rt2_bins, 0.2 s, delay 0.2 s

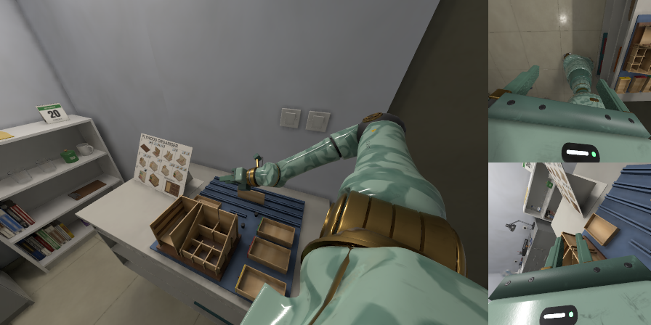R 468 -419 252, 89 20 -42, -15 -72 -67, 24. L 402 219 461, 0 0 -100, 0 -100 0, 110. Base. Head -51 33. Camera 95 -70 663, 52 -66 -54, -78 -62 0

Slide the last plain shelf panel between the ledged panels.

0 106 103 115 102 134 135 199 128 128 128 128 128 128 0 128 128 128 128 128
